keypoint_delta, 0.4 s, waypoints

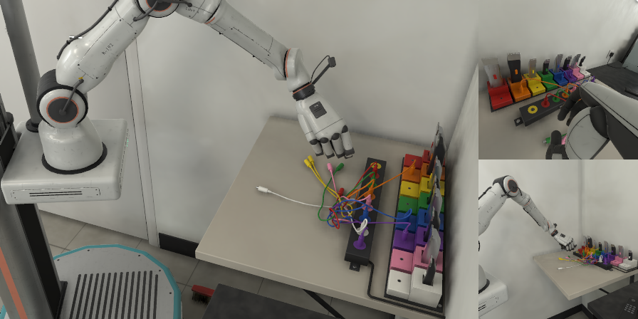R 313 848 1162, 40 91 13, 32 0 -95, 13, tips 24 42 154, 24 91 157, 9 62 105, -14 57 94, -30 56 84. Base. Camera 919, 1 61 79, 100 -2 0

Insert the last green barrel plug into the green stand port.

R506574496496499506499499516t500500500i499500500m500500500r500500500l500500500 B500500500
